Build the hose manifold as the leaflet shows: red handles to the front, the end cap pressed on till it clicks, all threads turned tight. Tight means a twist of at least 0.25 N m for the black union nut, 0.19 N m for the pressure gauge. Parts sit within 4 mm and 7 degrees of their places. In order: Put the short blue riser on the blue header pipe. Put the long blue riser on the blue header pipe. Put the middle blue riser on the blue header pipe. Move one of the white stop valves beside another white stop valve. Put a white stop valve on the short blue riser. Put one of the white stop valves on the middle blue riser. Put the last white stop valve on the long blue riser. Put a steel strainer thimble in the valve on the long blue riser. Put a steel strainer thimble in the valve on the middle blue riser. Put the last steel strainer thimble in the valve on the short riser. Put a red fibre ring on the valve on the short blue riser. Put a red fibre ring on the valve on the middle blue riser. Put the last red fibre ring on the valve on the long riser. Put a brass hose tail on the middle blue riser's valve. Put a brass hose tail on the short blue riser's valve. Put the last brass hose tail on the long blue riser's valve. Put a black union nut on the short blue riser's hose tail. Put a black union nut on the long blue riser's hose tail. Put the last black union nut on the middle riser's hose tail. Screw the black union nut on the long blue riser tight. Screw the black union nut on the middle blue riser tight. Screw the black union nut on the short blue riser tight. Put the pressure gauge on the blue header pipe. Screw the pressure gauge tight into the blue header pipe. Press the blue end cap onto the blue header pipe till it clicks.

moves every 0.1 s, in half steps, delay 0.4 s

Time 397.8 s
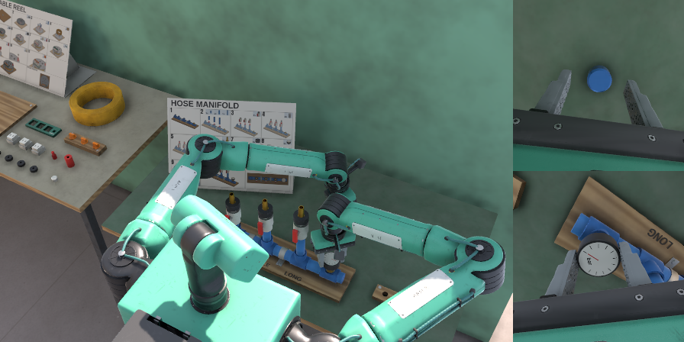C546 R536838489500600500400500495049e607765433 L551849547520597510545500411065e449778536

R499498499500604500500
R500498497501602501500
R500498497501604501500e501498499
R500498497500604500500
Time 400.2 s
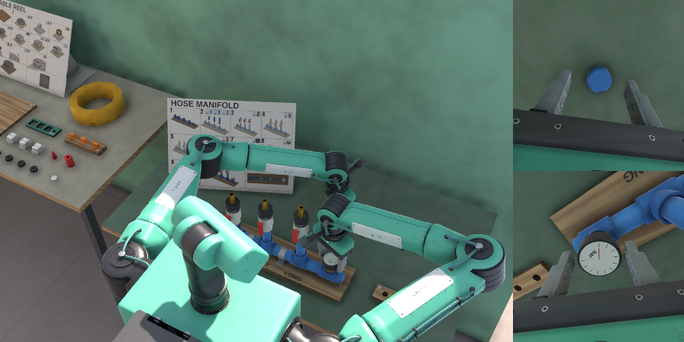C546 R536838490500600500422500562062e607764433 L551849547520597510545500411065e449778536

R499498499501398499500
R497496500501404499500
R497498500500440500500
hold
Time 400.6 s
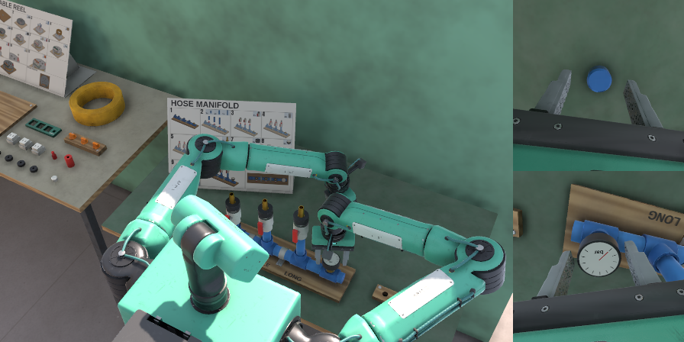C546 R536839489500600499401500490062e607765433 L551849547520597510545500411065e449778536

R499498499500498500500
R499498499500500500483
hold
hold
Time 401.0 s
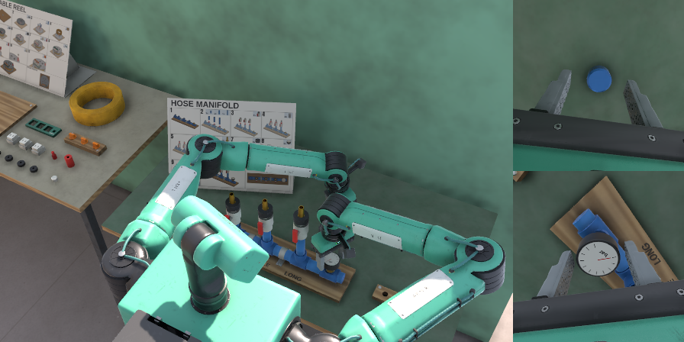C546 R536838490500600500415500447062e607766433 L551849547520597510545500411065e449778536

hold
R499498499500508500500
R499498499500544500493
R499498499500582500504
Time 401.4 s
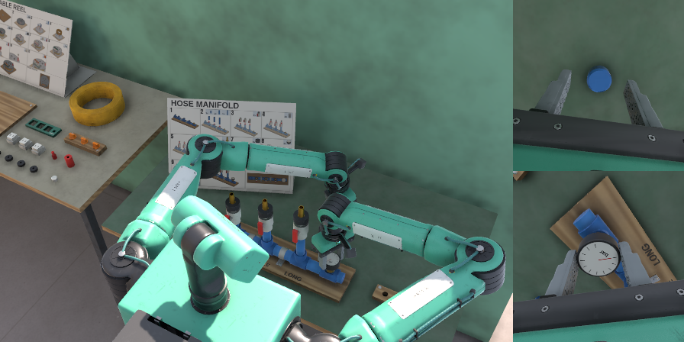C546 R536838489500600500415500447049e607766433 L551849547520597510545500411065e449778536

R499498499500598500500e499494501
R499498499500602500500
R499498499500604500500
R499498499500604500500e497494503
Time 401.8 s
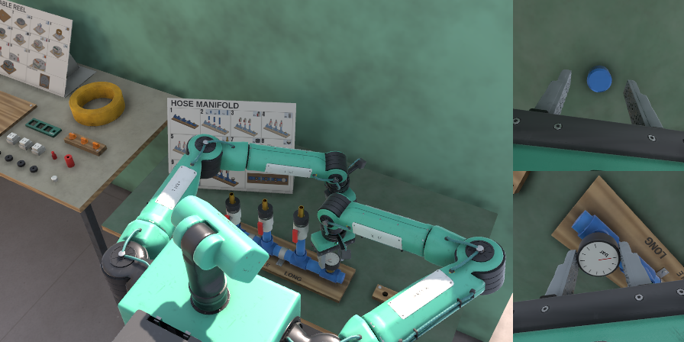C546 R536838489500600500403500476049e607766433 L551849547520597510545500411065e449778536

R499498499500602500500
R499498499500602500500
R500498497500604500500
R500498497500604500500e501496499
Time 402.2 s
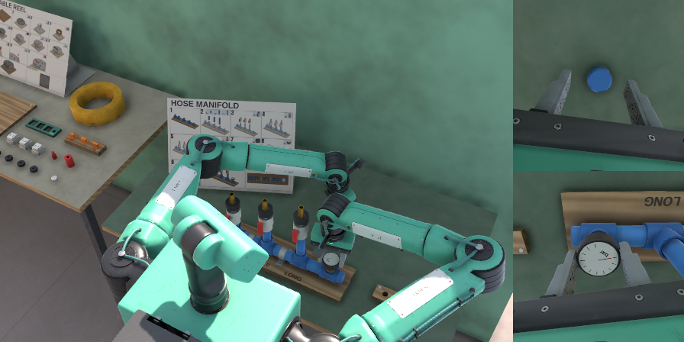C546 R536838489500600500414500551049e607764433 L551849547520597510545500411065e449778536

R500498497500604500500
R500498497500600500490e499494501
R500498497500576500500
R500498497500548500500
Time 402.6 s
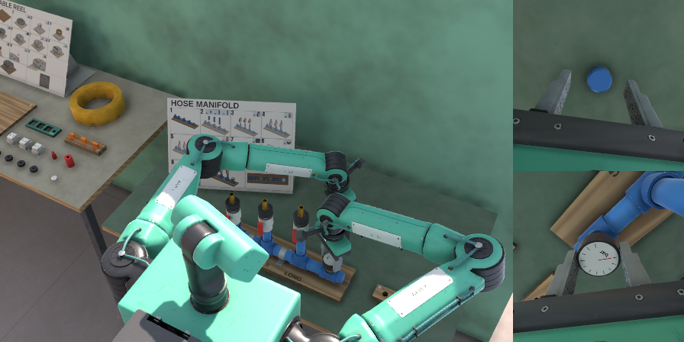C546 R536838490500600500473500596050e606763433 L551849547520597510545500411065e449778536

R500498497500526500500
R499498499500518500500
hold
hold
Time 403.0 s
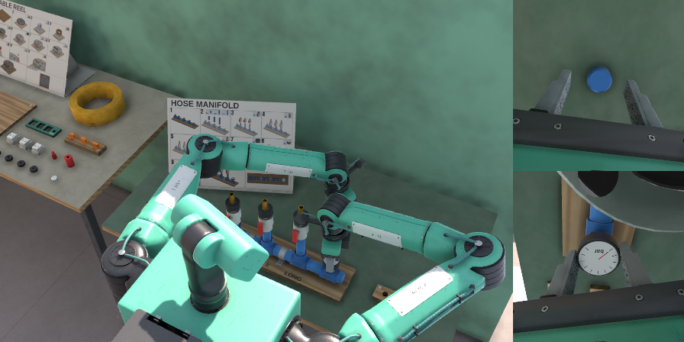C546 R536838490500600500526500597049e606762433 L551849547520597510545500411065e449778536

R499498499500506500516 L497506497500488500500
L497516497500476500500
R499498499500506500500 L499524496500476500500
R499496499 L499530496501482499500
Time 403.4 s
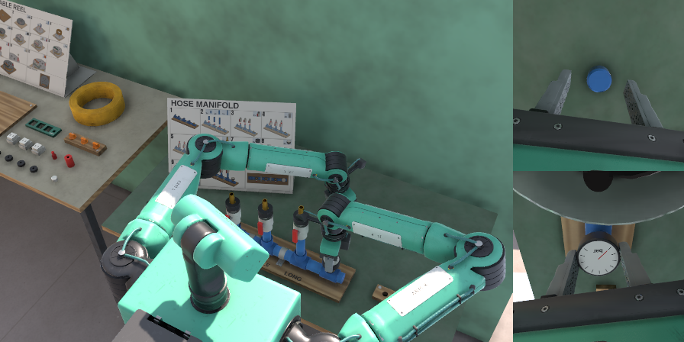C546 R536838490500600500530500595049e606762433 L551849547520597510545500411065e449778536

R499480499 L499532496501490499500
R497462497 L497528497
R497452497e496472493 L496516499
R497454500
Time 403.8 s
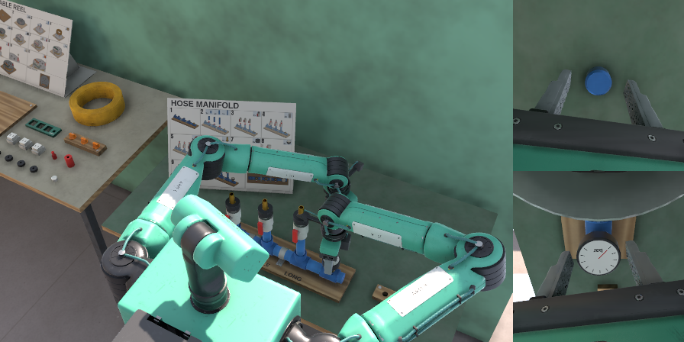C546 R536838490500600500533500594065e606762433 L552854547518597513558500419065e451780536

R497470500
hold
hold
L499498499500500500460
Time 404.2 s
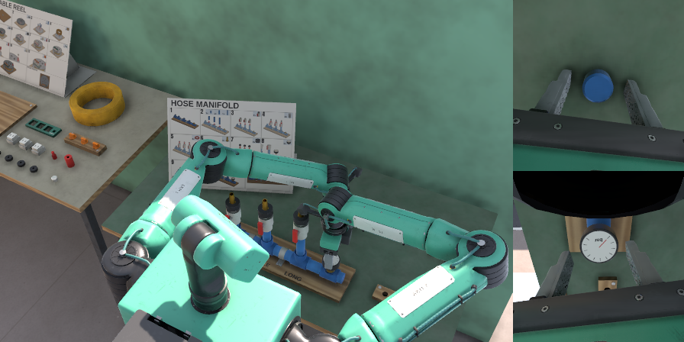C546 R536830489500600500533500594065e606757431 L551859546518597514560500420065e451783536

L499498499500500500460
L499498499500500500460
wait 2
L497498500500500500460
L497498500500500500467
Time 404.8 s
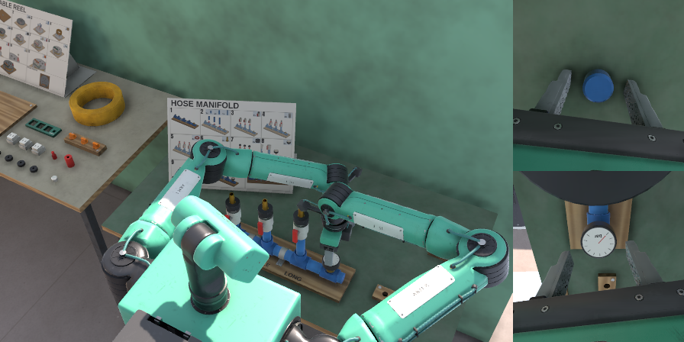C546 R536828489500600500533500594065e606756431 L551858546518597514559500420065e451782536

hold
hold
hold
R499474499500492500500 L483476503
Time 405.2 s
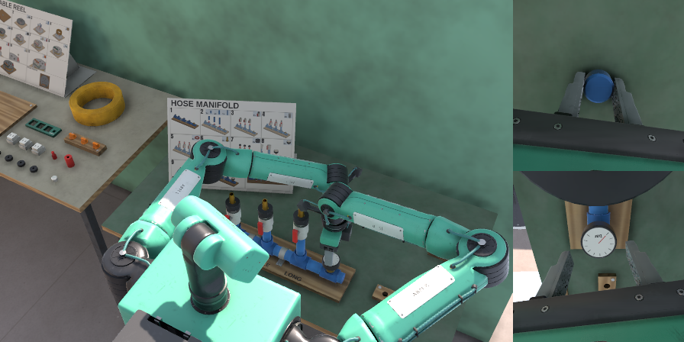C546 R536828489500600500533500594065e606756431 L551858547518597514559500420033e451783536

R497448500500484500500 L465456510500502500500
R497428500500478500500 L439446518499504499500
R496426499500476500500 L421452525e425470524
R497434500500478500500 L411454529500504500500e416466521
R497448500500482500500 L409458528
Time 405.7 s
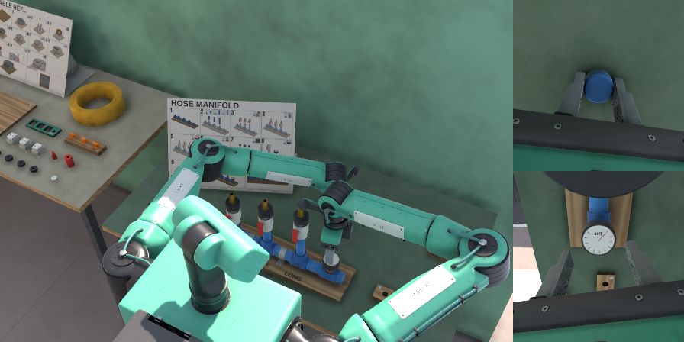C546 R536823489500600500527500596065e606754430 L548854548518597514559501419033e447780537

R499470499 L408460527499504501500
L407460528499506501500
L404460525
L407460519500504500500
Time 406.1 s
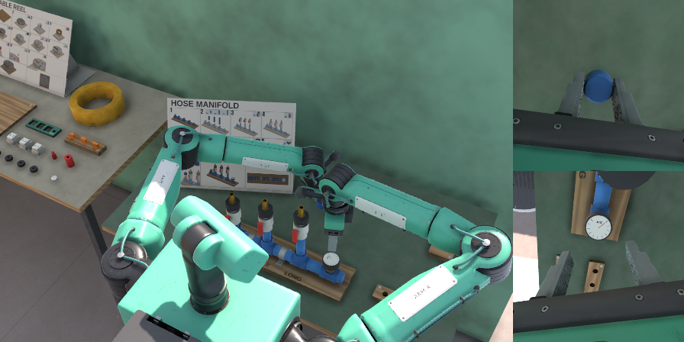C546 R536809489499600500511500599065e605750428 L530844554519597513557500418033e428773542

L407460511500504500500
L405458501499504501500
L405458493499504501500e408482484
L404458486499504501500e410484480
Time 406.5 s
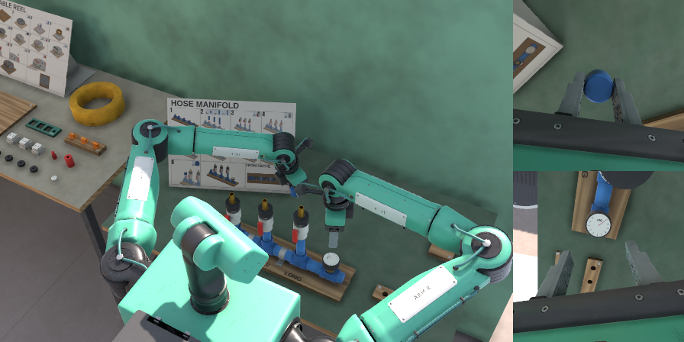C546 R536808489499600500510500599065e605749428 L510836559519597512554500416033e407769543

L407460477499504501500e414490476
L408462470500504500500e412490469
L408462467501504501500e414494464
L408462464499504501500e417502462
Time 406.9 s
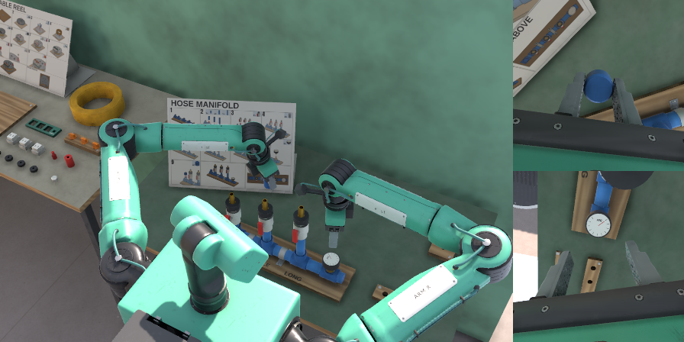C546 R536808490499600500511500599065e605748428 L489827558520597511551500414033e386765539

L408474464499504501500e415510457
L408492464499504501500e417516453
L424524469499504501500e434524459
L445550476499504501500e449530469
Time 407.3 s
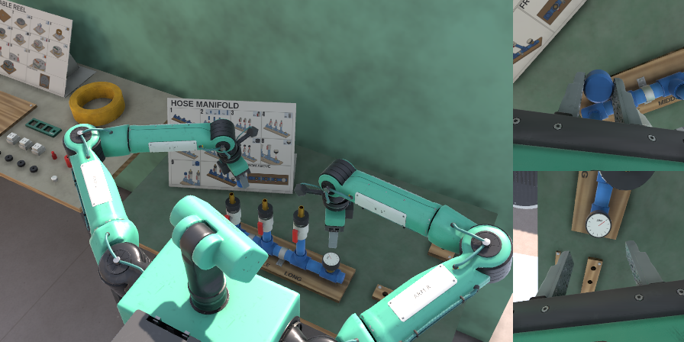C546 R536808489499600500511500599065e605749428 L469819552520597511549500413033e366764531

L469560486500504500500e475526483
L487554493
L496530496
hold
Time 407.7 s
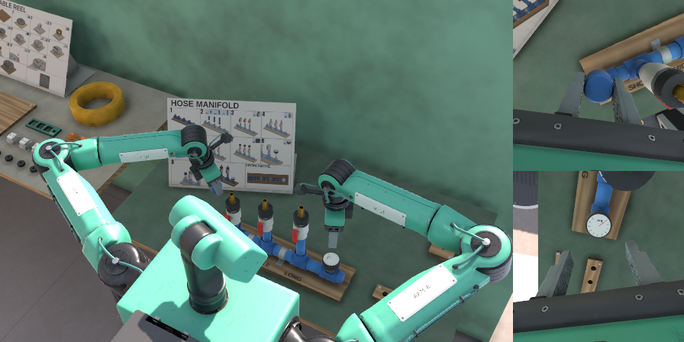C546 R536808489499600500511500599065e605749428 L452824546520597510546500411033e350769522

L500498497
hold
hold
hold
